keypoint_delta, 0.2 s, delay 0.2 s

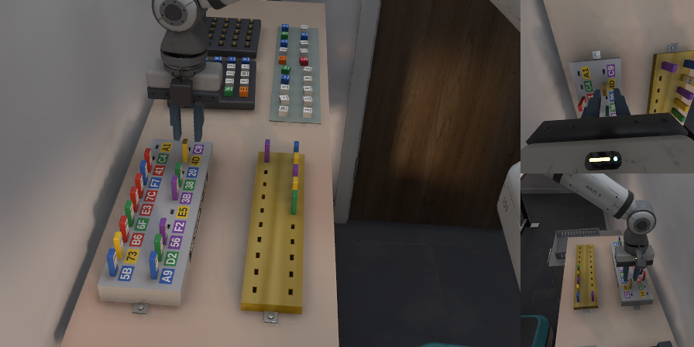R -104 579 848, -1 100 0, 100 1 -6, 23. Camera 636, 2 62 79, 100 -3 0

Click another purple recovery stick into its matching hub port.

R575472512500500500500500500
